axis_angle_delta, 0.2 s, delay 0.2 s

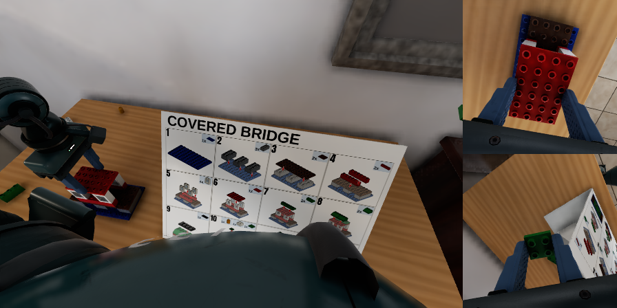R 440 -205 333, 1 1 -100, -99 16 -1, 31. L 227 433 108, 0 0 -100, -98 -21 0, 56. Base. Head 22 50. Camera 101 28 513, 59 24 -77, 37 -93 0

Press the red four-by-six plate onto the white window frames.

right position: 0.0 0.0 0.0; gripper: 0.0
left position: 0.0 0.0 0.1; gripper: 7.1
base: 0.0 0.0 0.0
head: -0.1 0.0
